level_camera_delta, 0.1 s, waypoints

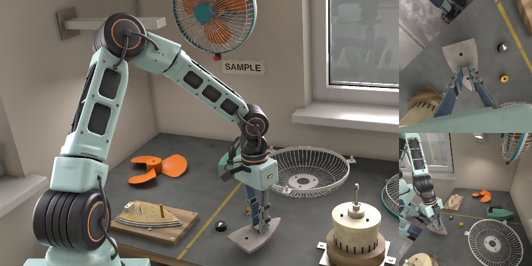R 70 724 1026, 0 100 0, -62 0 78, 17. Camera 793, -5 41 91, 99 11 0

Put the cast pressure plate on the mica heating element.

R443462528500527500492
